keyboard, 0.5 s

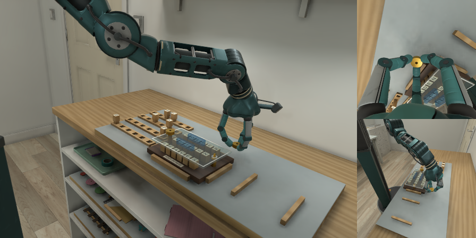R 192 333 665, 5 100 1, -72 4 -69, 21, tips 0 -19 152, 17 10 152, -17 10 152. Base. Camera 402, 2 37 93, 100 -6 0

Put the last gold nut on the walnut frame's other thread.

> a12 r21 s12 q19 x15
